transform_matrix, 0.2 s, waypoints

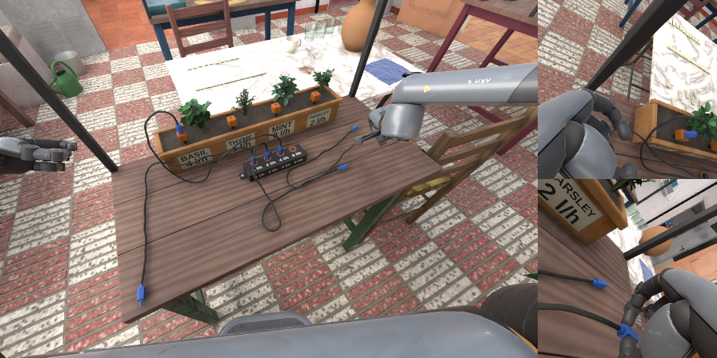R 610 -395 859, 15 -38 -91, 98 -8 20, 3, tips 17 31 107, 25 57 109, 6 45 64, -14 43 57. L 467 350 1006, 17 -91 -37, -71 -38 60, 13, tips 17 -26 108, 26 -67 108, 6 -44 75, -13 -40 66. Base. Camera 124 -7 1331, 59 -6 -80, -10 -100 0
right matrix: 0.150 0.977 0.153 0.610 0.921 -0.082 -0.380 -0.395 -0.359 0.198 -0.912 0.859; gripper: 0.003; thumb: 0.017 0.031 0.107; index: 0.025 0.057 0.109; middle: 0.006 0.045 0.064; ring: -0.014 0.043 0.057
left matrix: 0.685 -0.709 0.166 0.467 -0.166 -0.375 -0.912 0.350 0.709 0.597 -0.375 1.006; gripper: 0.013; thumb: 0.017 -0.026 0.108; index: 0.026 -0.067 0.108; middle: 0.006 -0.044 0.075; ring: -0.013 -0.040 0.066
base: 0.000 0.000 0.000

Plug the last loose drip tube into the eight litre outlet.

right matrix: 0.222 0.963 0.152 0.605 0.951 -0.180 -0.253 -0.371 -0.217 0.201 -0.955 0.875; gripper: 0.000; thumb: 0.017 0.035 0.106; index: 0.025 0.053 0.107; ring: -0.013 0.042 0.057
left matrix: 0.686 -0.709 0.167 0.466 -0.168 -0.376 -0.911 0.349 0.708 0.597 -0.377 1.007; index: 0.026 -0.068 0.109
